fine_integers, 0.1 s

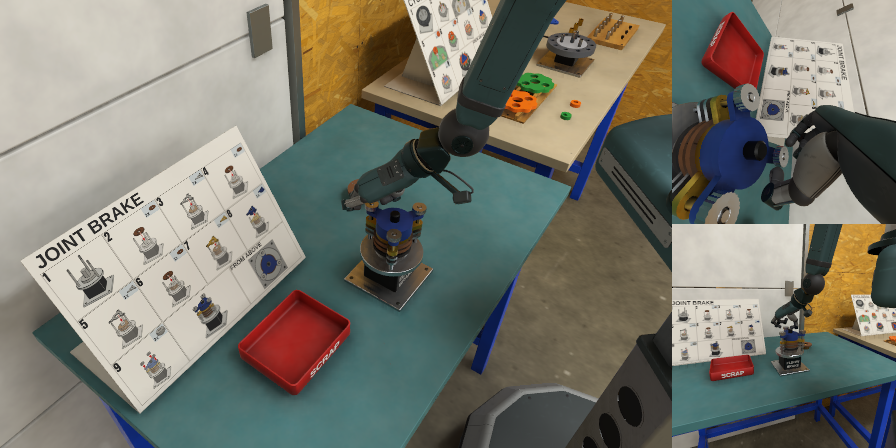R 252 514 157, 47 11 -87, -24 97 0, 22, tips 17 21 107, 17 73 108, 6 44 73. Base. Camera -464 643 790, 73 -7 -69, -10 -100 0
25203,51441,15679,-3126,26173,803,2218,1701,2087,10656,1656,7250,10760,643,4360,7280,0,0,0

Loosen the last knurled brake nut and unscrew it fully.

25213,51293,15712,-2375,26878,547,2175,1700,2078,10668,1592,7271,10819,569,4384,7393,4,0,-3
